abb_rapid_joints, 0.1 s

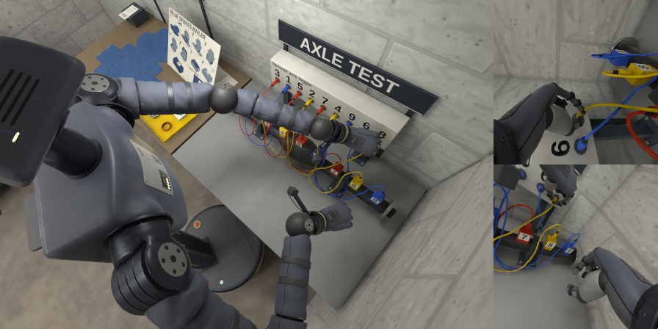R joints 23 54 -53 116 2 -64 73, 510 -259 181, 22 -4 -97, 96 -15 23, 12, tips 15 28 124, 15 66 125, 6 44 75, -10 40 66, -21 39 60. L joints 63 -5 -81 42 20 -18 -2, 737 -124 228, 72 7 -69, -29 93 -21, 0, tips 17 -35 124, 26 -56 125, 7 -45 63, -10 -43 56, -22 -42 51. Torso joints 914. Base. Camera 270 -334 1027, 7 42 -91, 88 -46 -14
T_ROB_R: MoveAbsJ [22.8,53.7,-53.1,115.9,1.8,-64.4,73.3], vmax, fine, tool0;
T_ROB_R: g_MoveTo 11.7;
T_ROB_R: Set_thumb [14.9,28.0,124.1];
T_ROB_R: Set_index [15.5,65.6,125.1];
T_ROB_R: Set_middle [5.9,43.9,74.5];
T_ROB_R: Set_ring [-9.9,40.2,65.9];
T_ROB_R: Set_little [-21.5,38.8,59.7];
T_ROB_L: MoveAbsJ [62.7,-5.3,-80.6,41.5,19.8,-18.1,-2.2], vmax, fine, tool0;
T_ROB_L: g_MoveTo 0.4;
T_ROB_L: Set_thumb [17.0,-35.0,123.7];
T_ROB_L: Set_index [26.5,-56.0,125.0];
T_ROB_L: Set_middle [6.8,-44.6,62.5];
T_ROB_L: Set_ring [-9.7,-43.3,55.6];
T_ROB_L: Set_little [-21.8,-41.6,50.7];
Set_torso [914.0];
Set_base [0.0,0.0,0.0];

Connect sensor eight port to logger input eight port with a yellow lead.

T_ROB_R: MoveAbsJ [22.9,53.5,-53.1,115.3,1.9,-64.1,73.1], vmax, fine, tool0;
T_ROB_R: g_MoveTo 12.0;
T_ROB_R: Set_thumb [14.8,27.6,124.5];
T_ROB_R: Set_index [14.5,65.8,125.7];
T_ROB_R: Set_middle [5.8,43.9,74.4];
T_ROB_R: Set_ring [-9.9,40.2,66.0];
T_ROB_R: Set_little [-21.0,38.8,59.1];
T_ROB_L: MoveAbsJ [63.3,-6.2,-81.7,39.0,21.8,-16.5,-3.0], vmax, fine, tool0;
T_ROB_L: g_MoveTo 0.0;
T_ROB_L: Set_thumb [17.9,-54.9,116.3];
T_ROB_L: Set_index [19.7,-37.1,116.3];
T_ROB_L: Set_middle [6.8,-44.7,62.5];
T_ROB_L: Set_ring [-10.2,-42.8,55.7];
T_ROB_L: Set_little [-21.1,-40.8,51.4];
Set_base [0.1,0.0,0.0];
